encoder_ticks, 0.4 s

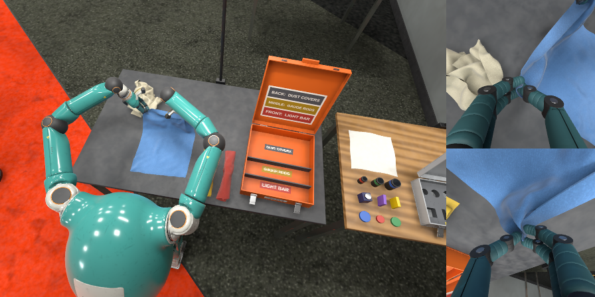R joints 130 45 -77 74 82 -99 4, 646 -104 109, 25 -20 -95, 61 79 -1, 0, tips 0 -7 142, 12 12 145, -12 8 144. L joints 120 61 -67 82 -80 81 -95, 638 118 115, 20 -31 -93, -81 -58 2, 0, tips 0 1 145, 12 -2 145, -12 -6 147. Torso joints 316. Base. Camera -39 -367 1124, 46 3 -89, 17 -99 5
3524,2559,1174,2894,2986,926,2096,0,0,-7,142,12,12,145,-12,8,144,3417,2747,1288,2982,1134,2966,966,0,0,1,145,12,-2,145,-12,-6,147,316,0,0,2048

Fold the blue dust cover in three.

3540,2593,1168,3057,2956,882,2219,0,0,14,130,12,-7,136,-12,-9,136,3411,2810,1310,3119,1123,2958,929,1,0,-27,125,12,18,134,-12,18,134,316,0,0,2048
